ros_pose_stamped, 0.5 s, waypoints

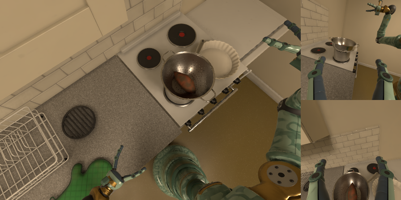R 333 -347 495, 100 0 -7, -1 -99 -16, 83, tips 0 -50 96, 0 49 97. L 335 108 284, 18 -98 -7, -97 -19 16, 83, tips 0 50 96, 0 -49 97. Camera 322 31 761, 25 -18 -95, -63 -77 -2
right_pose: {position: {x: 0.3331, y: -0.3471, z: 0.4952}, orientation: {x: -0.730, y: 0.057, z: -0.679, w: 0.053}}
right_gripper: {position: 0.0832}
right_thumb: {thumb_x: 0.0000, thumb_y: -0.0495, thumb_z: 0.0964}
right_index: {index_x: 0.0000, index_y: 0.0490, index_z: 0.0969}
left_pose: {position: {x: 0.3354, y: 0.1079, z: 0.2837}, orientation: {x: 0.598, y: -0.422, z: 0.487, w: 0.477}}
left_gripper: {position: 0.0832}
left_thumb: {thumb_x: 0.0000, thumb_y: 0.0497, thumb_z: 0.0964}
left_index: {index_x: 0.0000, index_y: -0.0494, index_z: 0.0967}

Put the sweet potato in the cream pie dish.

right_pose: {position: {x: 0.3375, y: -0.3468, z: 0.3666}, orientation: {x: -0.729, y: 0.057, z: -0.680, w: 0.053}}
left_pose: {position: {x: 0.3352, y: 0.1086, z: 0.1594}, orientation: {x: 0.598, y: -0.422, z: 0.487, w: 0.477}}
